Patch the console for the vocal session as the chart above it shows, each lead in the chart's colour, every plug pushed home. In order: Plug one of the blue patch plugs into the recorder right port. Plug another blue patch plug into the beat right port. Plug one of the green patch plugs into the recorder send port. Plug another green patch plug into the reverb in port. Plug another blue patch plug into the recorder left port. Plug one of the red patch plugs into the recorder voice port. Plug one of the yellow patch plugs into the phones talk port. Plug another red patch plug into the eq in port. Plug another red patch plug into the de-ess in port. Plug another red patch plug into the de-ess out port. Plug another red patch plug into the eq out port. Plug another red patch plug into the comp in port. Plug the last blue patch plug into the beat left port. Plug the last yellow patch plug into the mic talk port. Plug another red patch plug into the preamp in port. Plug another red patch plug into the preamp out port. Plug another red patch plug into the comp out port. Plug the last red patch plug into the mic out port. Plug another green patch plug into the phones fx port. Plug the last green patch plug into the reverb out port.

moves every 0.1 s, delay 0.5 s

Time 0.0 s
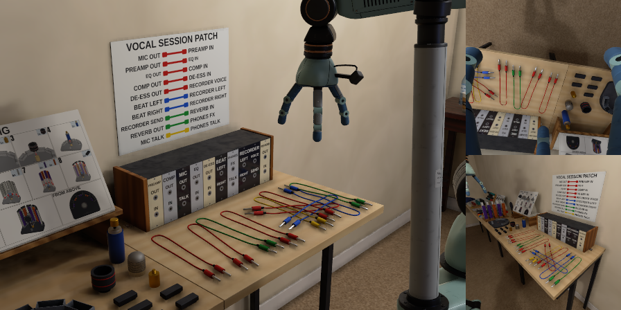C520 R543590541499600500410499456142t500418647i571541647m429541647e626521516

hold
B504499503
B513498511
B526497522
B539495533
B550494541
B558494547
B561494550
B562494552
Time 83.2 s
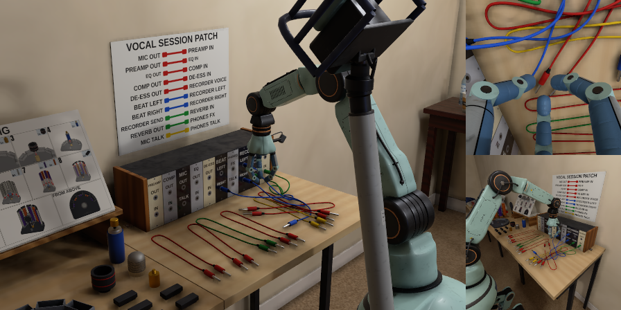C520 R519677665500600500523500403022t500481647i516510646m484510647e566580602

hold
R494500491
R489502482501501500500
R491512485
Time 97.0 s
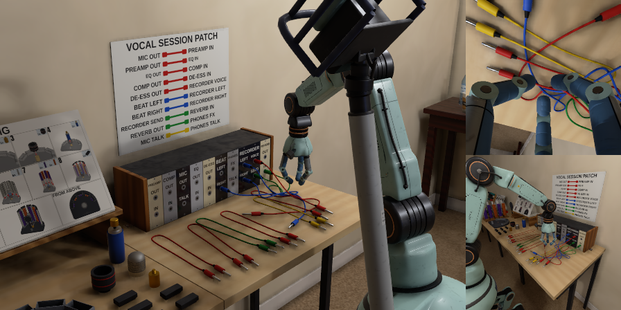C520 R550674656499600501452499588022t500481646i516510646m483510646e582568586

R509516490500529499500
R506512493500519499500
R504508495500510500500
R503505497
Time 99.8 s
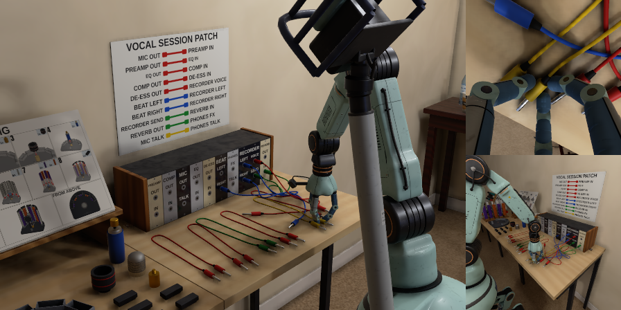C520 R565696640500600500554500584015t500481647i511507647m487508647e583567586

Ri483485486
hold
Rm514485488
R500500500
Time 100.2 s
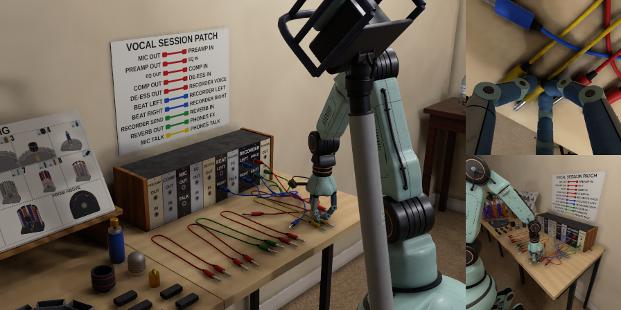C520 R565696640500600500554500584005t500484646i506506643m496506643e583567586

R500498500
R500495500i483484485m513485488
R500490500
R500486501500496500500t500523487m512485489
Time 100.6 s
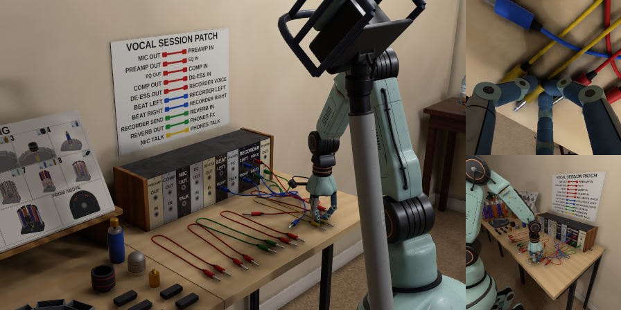C520 R565696640500600500554500584006t500484646i507506644m495506643e583567586

R499482501500491500500
R497478502500483500500t501524486i484484486
R494474504500473500500
R490472507499465500500t501525484i483483484m513484488
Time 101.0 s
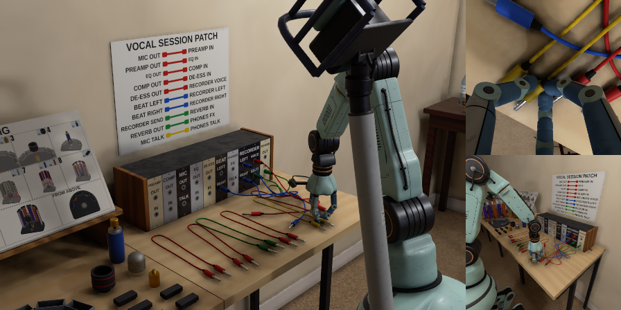C520 R565694640500600500554500584006t500483646i507506644m495506643e584567584

R485472511499458500500t501528482i480481481m516482485
R479475514500455500500t501531479i477480477m519480482
R475480516500454500500t501532478i476479476m520479481
R471485518499454500500t501532478
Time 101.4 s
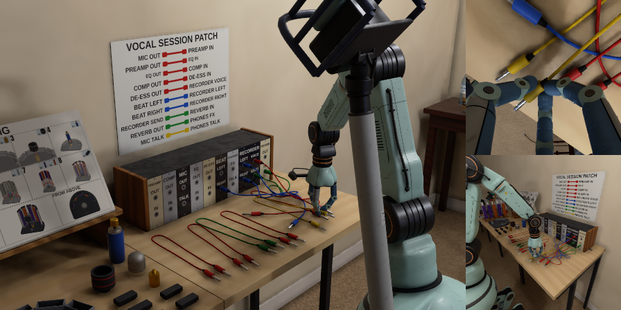C520 R564686641500600500537500593006t500484646i507506644m495506643e586565579

R469491520499454500500t501531478
R468496520500454501500t501531479m519479480
R467499520500454501500
R467501519500454501500
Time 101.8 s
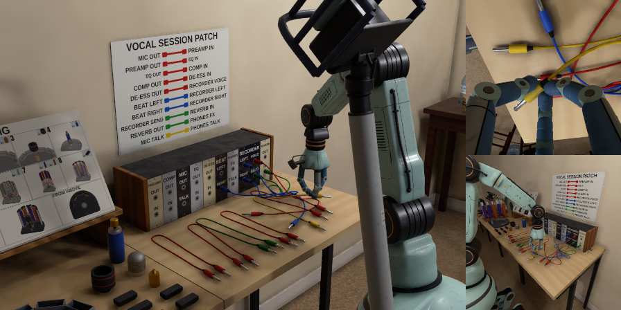C520 R557674646500600500474500597005t500484646i507505644m495506643e586565579

R467504520500453501500
R468507520500454501500t501530480i477479477m518479481
R469509519500454500500
R469511519501454501500
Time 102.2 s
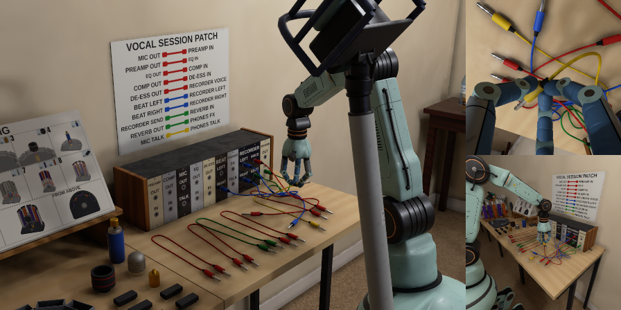C520 R543671654500600500418500558005t500484646i506505644m495506643e580569588

R470513520500454501500t501531479m517479482
R473514518500457501500
R476515516501461501500
R480514514501469501500
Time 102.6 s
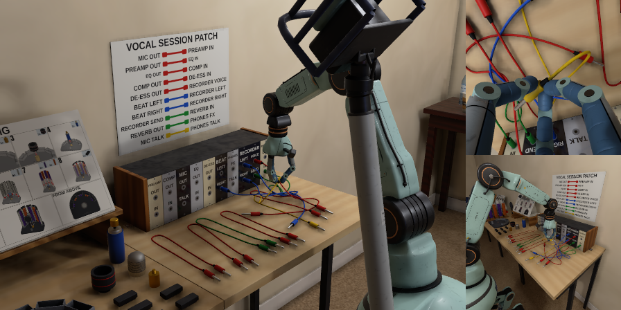C520 R529673663500600499400500492005t500484646i506505644m495506643e572576598

R484513513500478501500t501531479i478478478
R488512510500487500500
R490510508t501531479m516478483
R493507506501499501500t501526483i484481484m509481489
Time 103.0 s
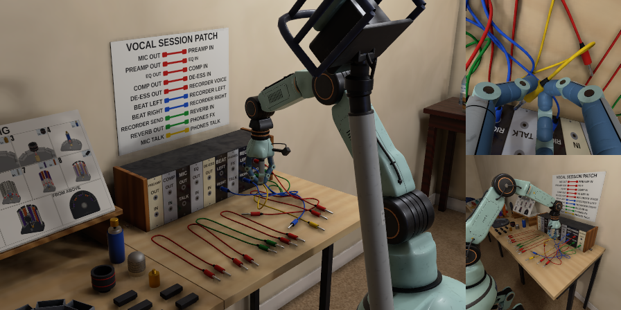C520 R517678671500600499427500432005t500484646i506505644m495506643e564584607

R496504504t501524486i488483488m505483492
R499502502t501525485
Rt501528482m505483492
R500500500t501529481i489483488
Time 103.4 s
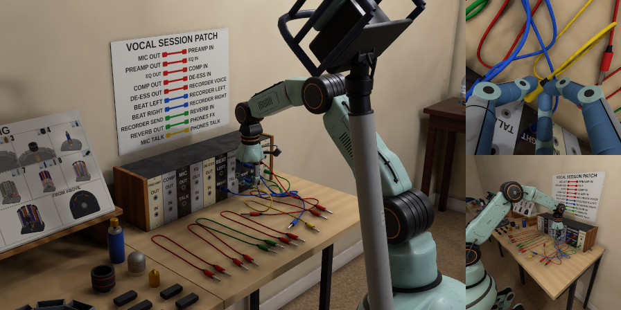C520 R510684676501600499450500413005t500484646i506505644m495505644e559591612

hold
hold
Rt501527482i490483489
R499501501500501500500
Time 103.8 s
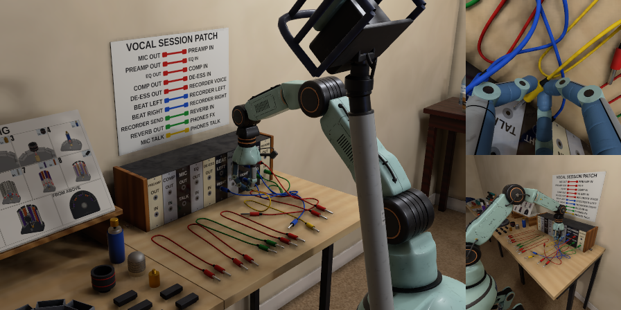C520 R508686677500600500450500413005t500484646i506505644m494505644e558592613

R497501502501502501500t501527482
R496502503501504501500
R496501503501503501500
R496501504501501501500
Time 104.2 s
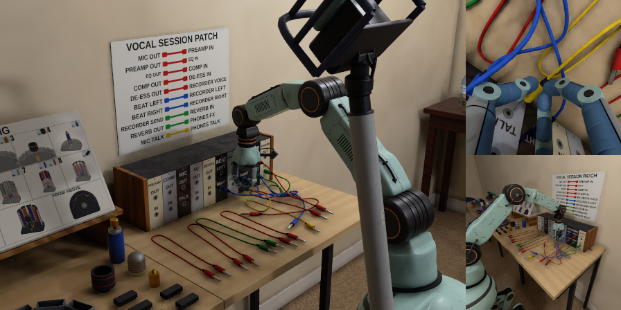C520 R508686677500600500450500413005t500485645i506505644m493506644e558592613

R496500504
R496500504
R496500504502500502500
R497500503504500504500
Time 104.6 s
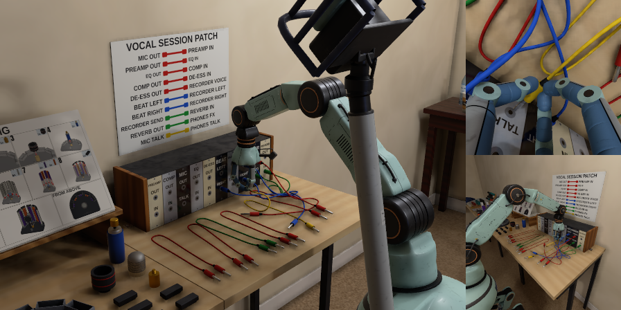C520 R507686678499600501447500415005t500485645i506505644m493506644e558593613

hold
Rt501527482i490483490m506482491
Rt501527482
Rt501527482
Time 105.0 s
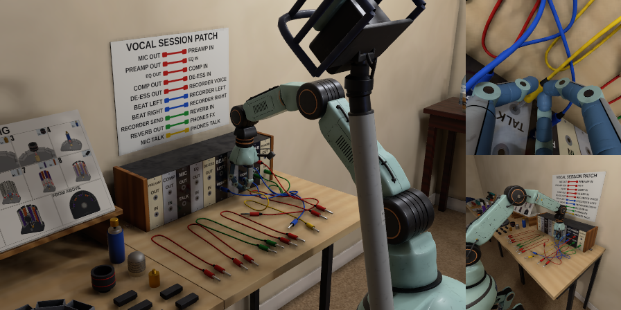C520 R505686680498600502446501416005t500485645i506505644m493506644e557594614

R499499501501500501500t501527483
R498499502504500504500t501526483
R497499503508500508500
R496500503510500510500t501528481i488481487m510480488
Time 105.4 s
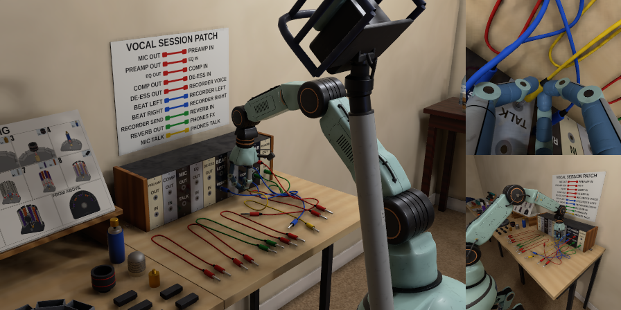C520 R505686681494600505446501416005t500485645i506505644m493506644e558593613

R496499503509500510500t501523486i487489490m512487490
R497500503506500507500t500506498i496494497m503494497
Rt500496502i501500500m499500500
Rt500493502i502500500m497501500
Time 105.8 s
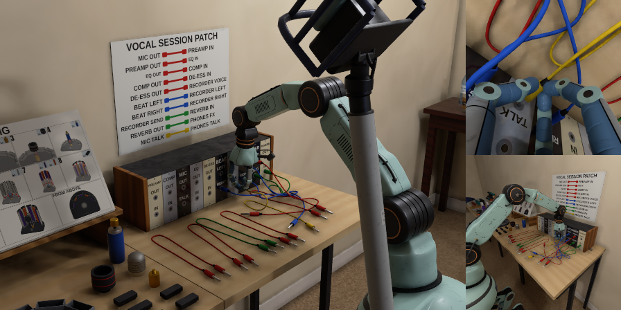C520 R504686681491599509446503416005t500486644i506505644m493506645e560590611

hold
Ri500500499
R500502500
R501503499504497503500
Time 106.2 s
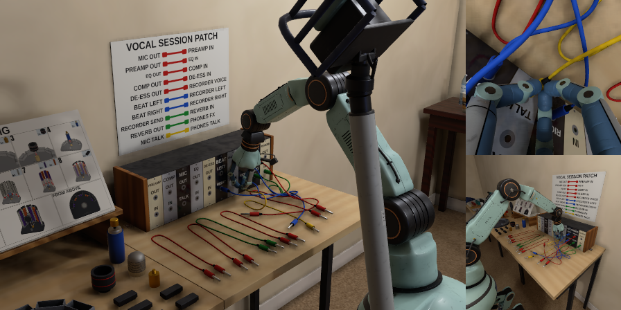C520 R503685682479596520446505416004t500489643i506506645m493506645e562586608

R503504499508495506500
R503504498509497508500
R502503498509499509500i500498500
R502502499506500506500
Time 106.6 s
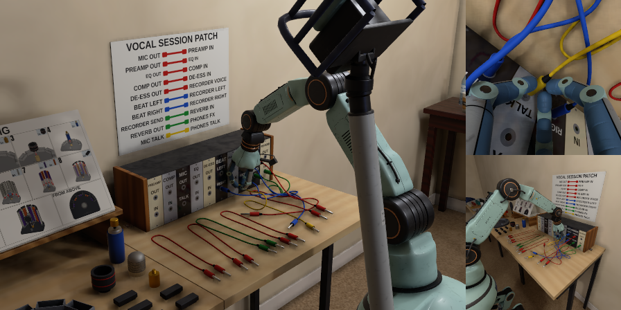C520 R503686683479596520446506416011t500483645i509507645m490507645e562586608

hold
R500501500t500502500i501497500
Rt500497501i505499502m501498501
hold
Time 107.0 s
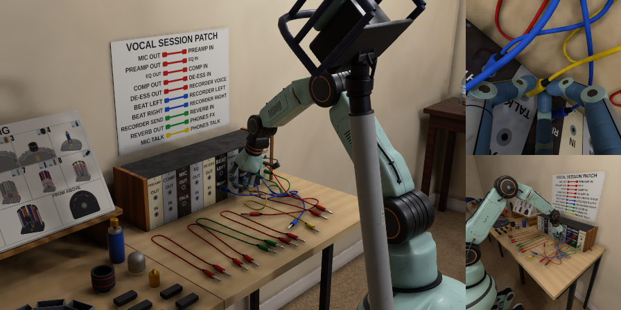C520 R503687682469591529449510415012t500482645i508508644m490507645e566582605

Rt500497501i504500502m501498501
hold
Rt500510496i487492492m512492492
Rt500522489i474485481m525485480
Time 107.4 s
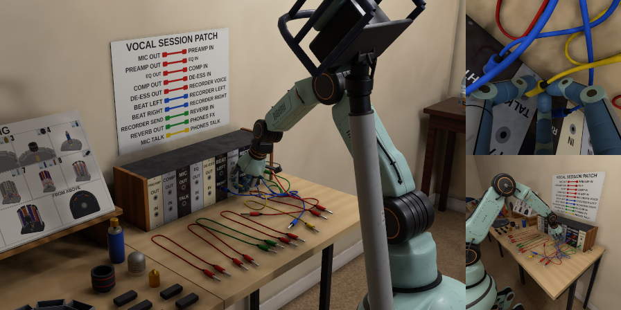C520 R504687682466588533448512415012t500481645i509507645m490507645e566581604

Rt500528483i468481471m532481470
Rt500522488i476485480m524484479
Rt500518491i480488485m520487484
hold
R499500501
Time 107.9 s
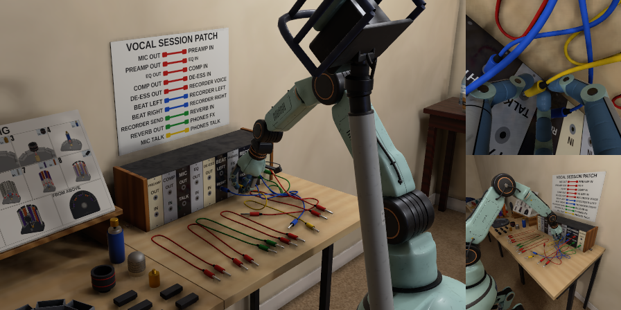C520 R504687682466588533448512415008t500481645i508505644m494505645e566581604

R498500502
R496500504t500520490i478486483m521486482
R494500507t500522487i475485479m524484478
R491500509t500525486i472483475m526482475
R489499511t500525485i471482473m527481473
R488500512t500525485
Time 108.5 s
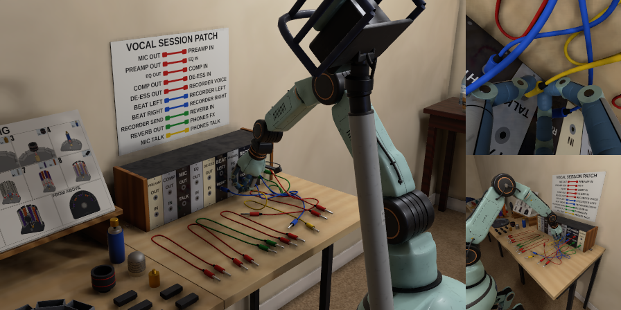C520 R504687682466588533448511415006t500482645i507505644m495505644e566581604

Rm527481473
hold
R494500506
hold
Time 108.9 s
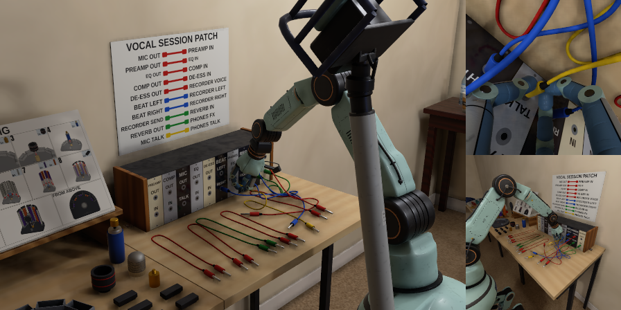C520 R502687684467589532448511415006t500483645i507506644m496506644e565583606

R495500505
R498500503
R500500500t500519489i477485481m521485481
R500500500t500507497i491494495m508494495
Rt500499500i501501500m500501500
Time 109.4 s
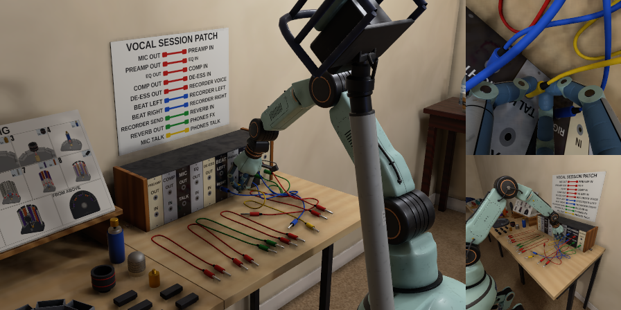C520 R501687685467589532448511415006t500483644i507506644m496506643e564584606

Rt500499500i502501500m499501500
hold
hold
hold
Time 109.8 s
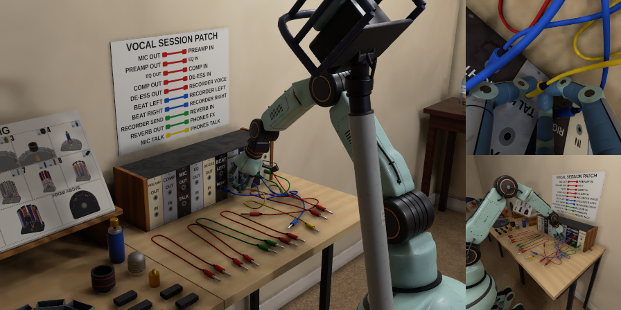C520 R501687685467588533448511415006t500483645i507506644m495506644e565583606

Rm501499499
hold
Ri499498500
Rt500500499
R500499500
R500498499499500499500m501498499
R501495497497500498500
R501492494495500495500
R501489490493500493500i499499499m501500500
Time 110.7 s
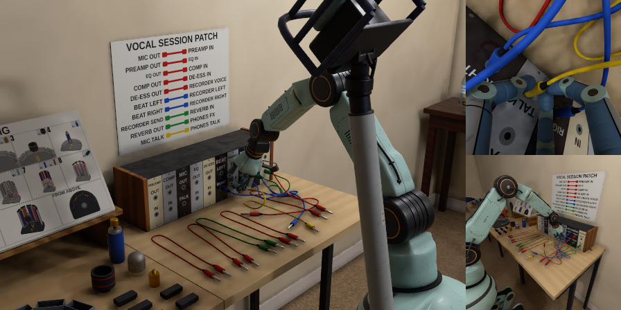C520 R501687685466588533448512415011t500481645i509507645m494508644e565583606

R500487484491502492500t500501500i500500499
R499486478490507492500t500501502i505503501m493504502
R498485472488515493500i506503502m491503502
R496486466487523495500t500500502i506503502m491503502
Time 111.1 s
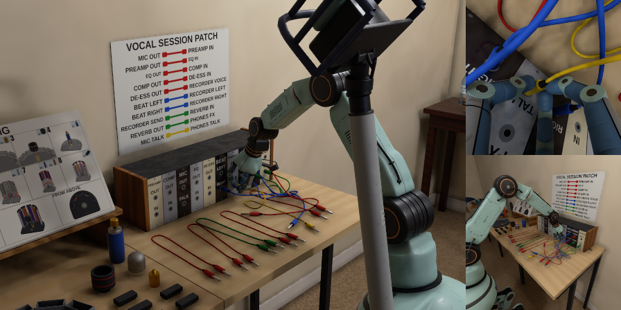C520 R502685683470591529448510415010t500481644i509506645m494506644e565583605

R495487460487533495500t500499501i504502501m494501501
R494489455487540495500i503501501
R493490452488544495500
R492492451490546495500
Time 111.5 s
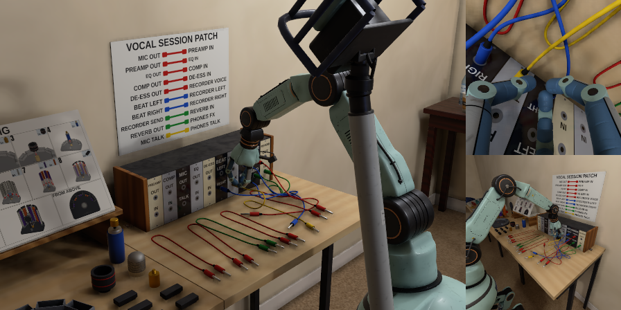C520 R501679673482597517440503420015t500482646i512508645m490509645e564582602

R493495450493546496500m499500501
R493497450496546498500
R493498450498546499500
R493500450499546500500
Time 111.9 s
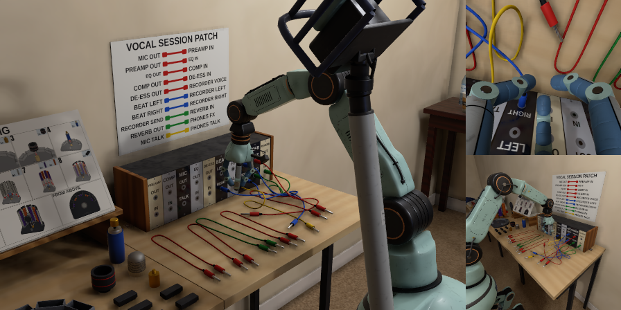C520 R499674654495600505406497465022t500481647i516510647m484510646e562579597

R494502450500546500500
R495504450500546500500
R495506449499546501500
R495508450499546501500
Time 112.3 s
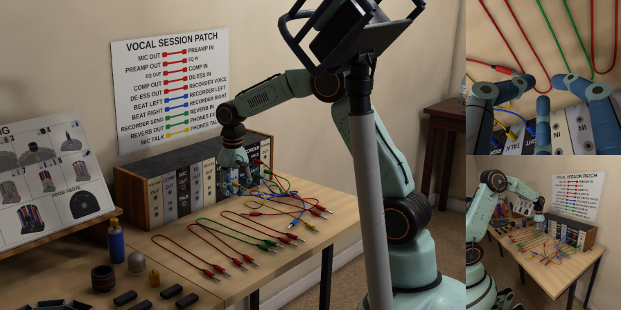C520 R496672632500600500406500534022t500481647i517510647m483510647e563575589

R497510451499547500500
R498513454500546500500
R500516459500546500500
R502518464499545501500
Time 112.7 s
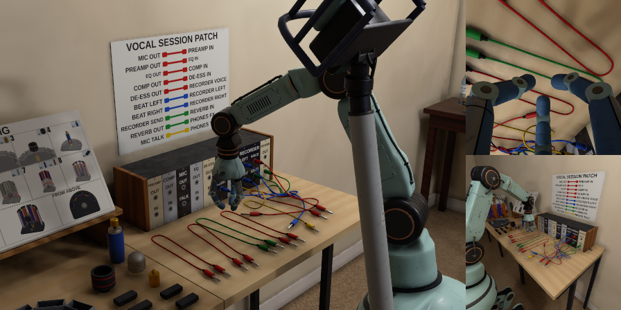C520 R494674611500600500449500586022t500481647i517510647m483510647e566572582

R504519471499541501500
R505518478500535500500
R505516484500526500500
R505513489499517500500
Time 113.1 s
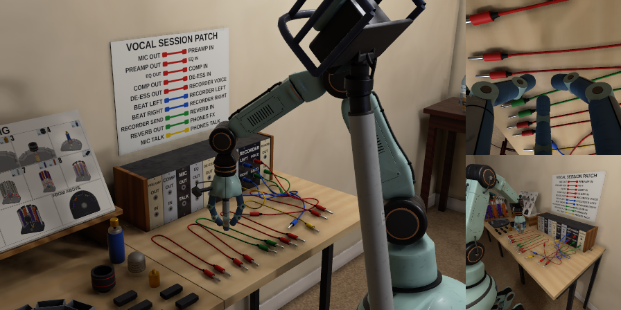C520 R493679591500600501515499599022t500481647i517510647m483510647e565571577

R504509494499509500500
R502505497
R501503499
R501501500500500500500
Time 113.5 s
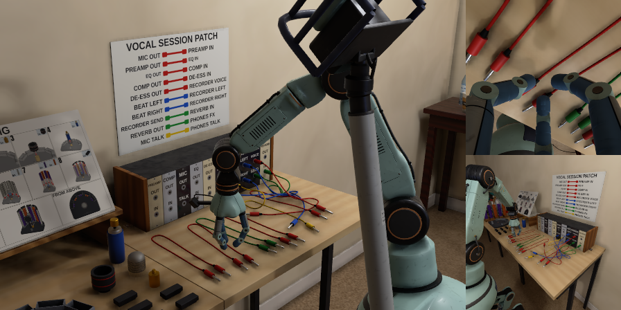C520 R495687580500600500563500578022t500481647i517510647m483510647e563572576

hold
R500500500
hold
R502501499
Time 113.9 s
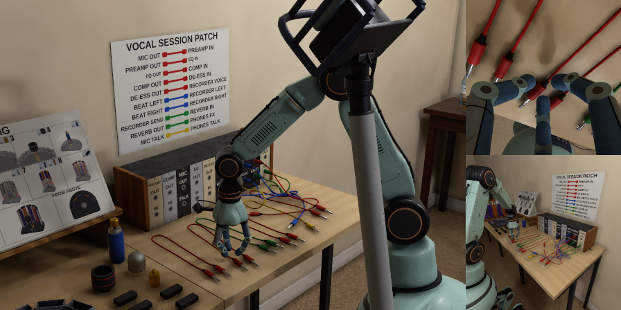C520 R496690578500600500569500573022t500481647i517510647m483510647e563572575

R504502499
R504503498
R504503498
R504503498
R505503499
R505503499
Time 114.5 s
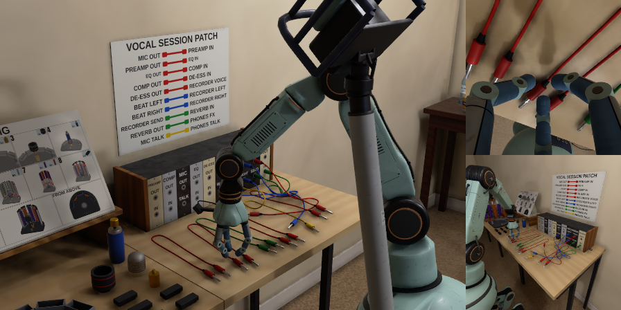C520 R496691578500600500569500573022t500481647i517510647m483510647e563572575

R504503498
R502504498
R502505498501500500500
R502506499
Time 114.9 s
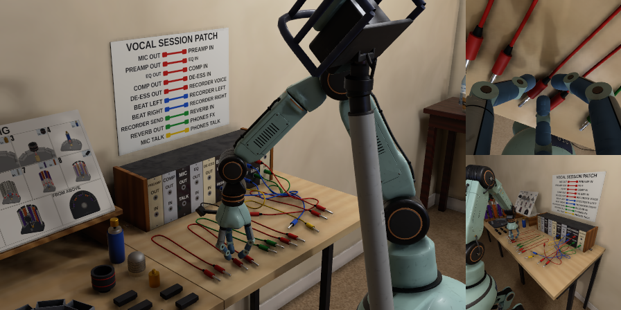C520 R498692577500600500569500573022t500481647i517510647m483510647e563571575

R501505499
R500505500
R500506500
R500506500
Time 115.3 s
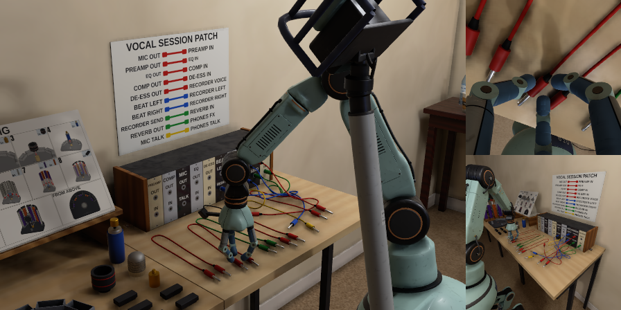C520 R500693577500600500569500573022t500481647i517510647m483510647e563572575

R500500500
hold
hold
hold
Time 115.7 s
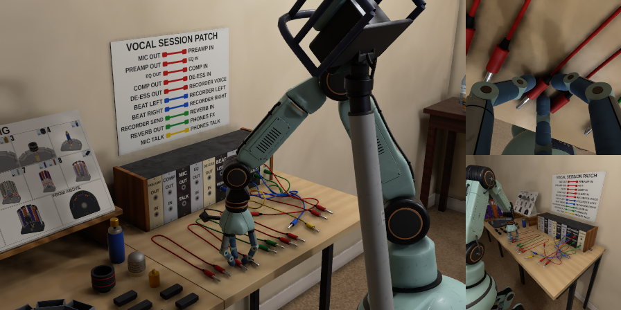C520 R500696576500600500569500573022t500481647i517510647m483510647e562572575

hold
hold
Rt500505500i495497500m505497500
R500500500499500500500
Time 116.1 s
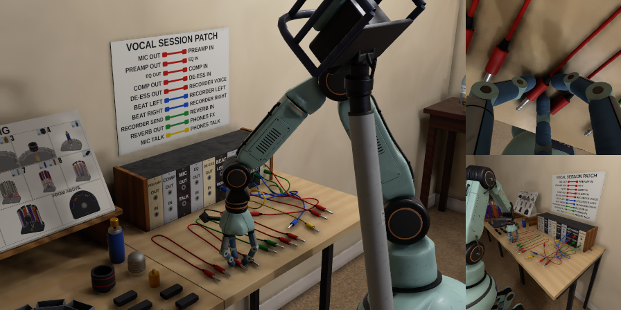C520 R500696576500600500569500573023t500481646i517510647m483510647e562572575

Rt500505500i495497500m505497500
Rt500499499i494497499m501500499
Rt500499499i494496499
Ri494496499
Rt500508497i493495496m508495496
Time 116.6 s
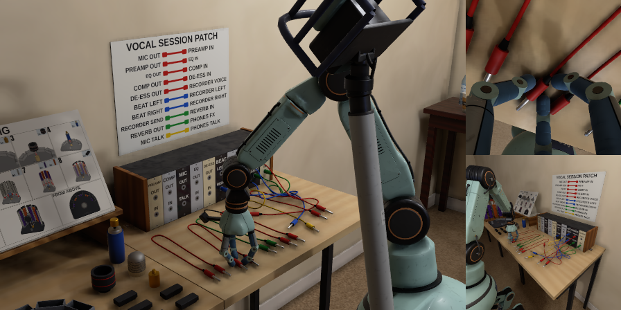C520 R500696576500600500569500573019t500483647i515509647m485509647e562572575

Rt500520490i481488485m522487486
Rt500529483i471482474m531481475
Rt500530481i471480472m527481476
Rt500516492i485489489m513490490
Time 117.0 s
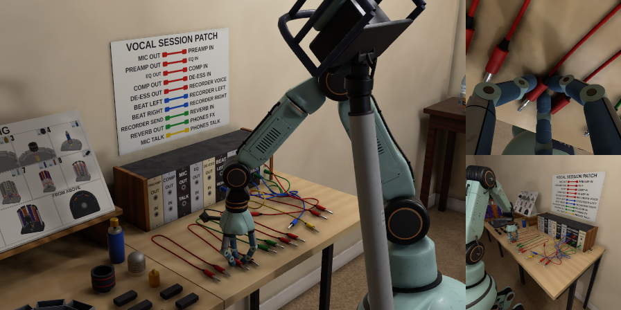C520 R500696576500600500569500573015t500481647i510507647m487508647e562572575

Rt500499501i501500501m499500501
Rt500497501i503501501m497501501
Rt500495500i504502500m495502500
Rt500497499m496501500
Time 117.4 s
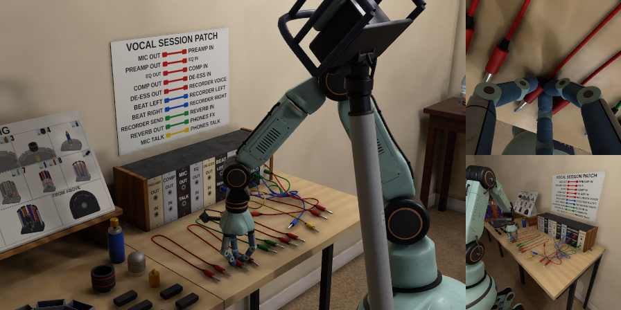C520 R500696576500600500569500573005t500485646i505506644m494506643e562572575

hold
Rt500502500
Rt500502500i505502501m497501501
Rt500501500i506502501m495501502
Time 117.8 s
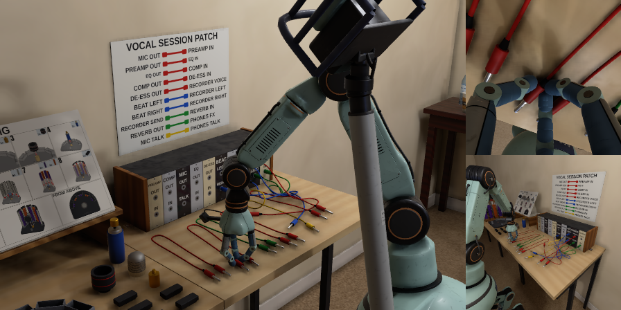C520 R500696576500600500569500573010t500482647i507507646m493507644e562572575

hold
Ri504500501m496501502
hold
hold
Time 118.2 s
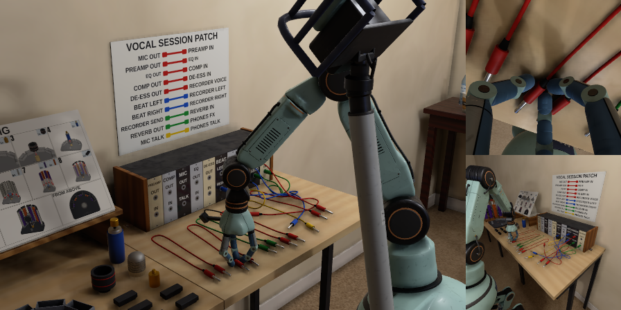C520 R500696576500600500569500573014t500481646i510508645m489508644e562572575

hold
hold
R502497497500498500500
R503495495500496501500
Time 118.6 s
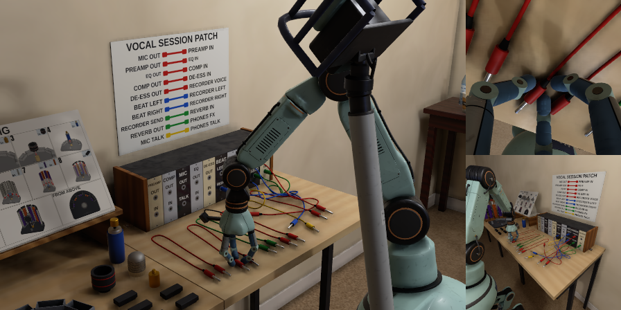C520 R500696576500600500569500573021t500481646i516510646m485509646e562572575

R502498497
R501502499500499500500
R500504500
R500505500
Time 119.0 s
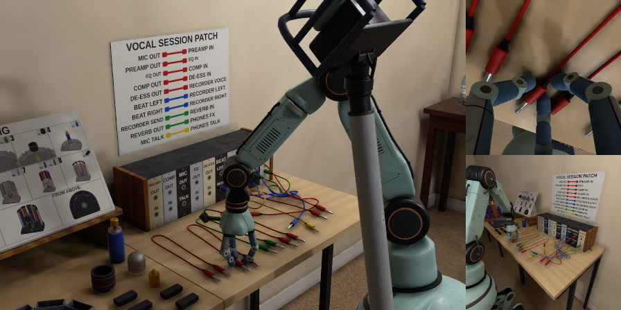C520 R500696576500600500569500573022t500481646i517509647m484510647e563572575

hold
Rm499500500
Rt500504500i496498500m504498500
hold
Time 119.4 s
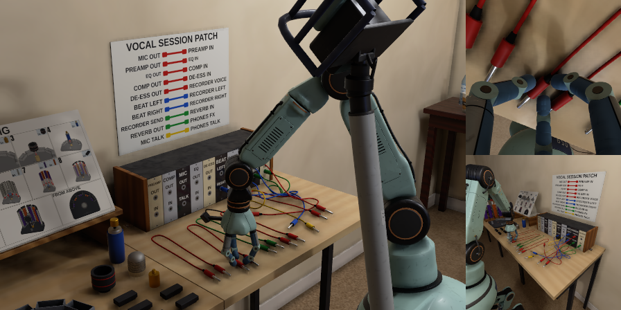C520 R501695575499600500566501575022t500481646i517509647m484510647e563572575

Rt500504500i496498500
Rt500501500i499500500m501499500
Rt500512494i486492491m514491491
Rt500522487i473484480m526484480
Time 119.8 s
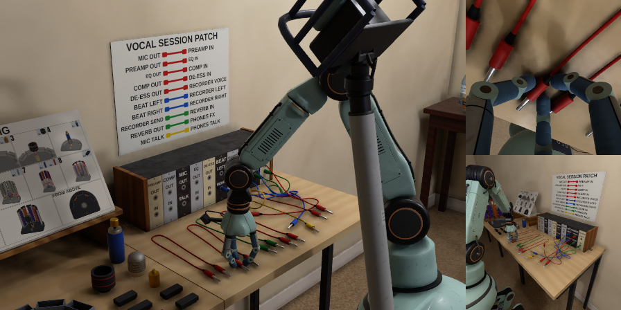C520 R501696575499600500566501575022t500481646i517509646m484509646e563572575

Rt500529481i468480472m532480472
Rt500529481i473480476m522482480
Rm519481482
Ri475480476m518480482
